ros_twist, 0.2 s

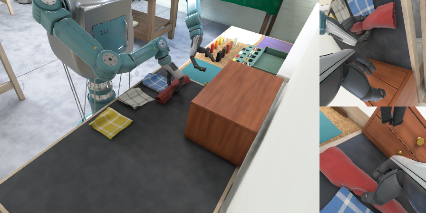R 462 104 18, 0 0 -100, 100 5 0, 23, tips 14 21 125, 20 58 126, 4 60 127. L 558 221 141, 91 4 -42, 17 88 45, 50, tips 15 -14 124, 21 -79 125, 4 -80 125. Base. Camera 926 -669 687, -43 61 -67, 78 62 6

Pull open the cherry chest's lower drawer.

right_twist: {linear: {x: 0.000, y: 0.000, z: 0.000}, angular: {x: 0.00, y: 0.00, z: 0.00}}
right_gripper: {position: 0.008}
right_thumb: {thumb_x: 0.000, thumb_y: 0.000, thumb_z: 0.000}
right_index: {index_x: 0.000, index_y: 0.000, index_z: 0.000}
right_middle: {middle_x: 0.000, middle_y: 0.000, middle_z: 0.000}
left_twist: {linear: {x: 0.000, y: 0.000, z: 0.000}, angular: {x: 0.00, y: 0.00, z: 0.00}}
left_gripper: {position: 0.050}
left_thumb: {thumb_x: 0.000, thumb_y: 0.000, thumb_z: 0.000}
left_index: {index_x: 0.000, index_y: 0.000, index_z: 0.000}
left_middle: {middle_x: 0.000, middle_y: 0.000, middle_z: 0.000}
cmd_vel: {linear: {x: 0.000, y: 0.000}, angular: {z: 0.00}}
